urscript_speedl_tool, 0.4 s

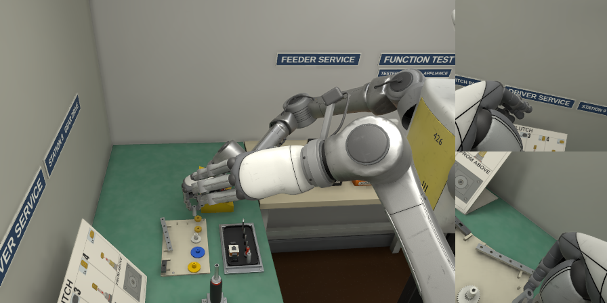R -78 879 951, -6 100 -1, -99 -6 -10, 2, tips 16 37 134, 17 61 136, 7 48 68, -11 47 60. L 25 382 496, -32 67 67, 91 3 41, 104, tips 9 10 133, 25 -112 135, 7 -113 135, -11 -113 131. Camera 1776, 2 56 83, 100 -4 0

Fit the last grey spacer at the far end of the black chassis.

speedl(in_tool([0.043, -0.203, -0.047, 0.02, 0.00, 0.00]), a=5) # right
rq_move(254) # right
set_thumb([0.000, 0.000, 0.000]) # right
set_index([0.000, 0.000, 0.000]) # right
set_middle([0.000, 0.000, 0.000]) # right
set_ring([0.000, 0.000, 0.000]) # right
speedl(in_tool([0.000, 0.002, -0.001, 0.00, 0.00, 0.00]), a=5) # left
rq_move(0) # left
set_thumb([0.000, 0.000, 0.000]) # left
set_index([0.000, 0.000, 0.000]) # left
set_middle([0.000, 0.000, 0.000]) # left
set_ring([0.000, 0.000, 0.000]) # left
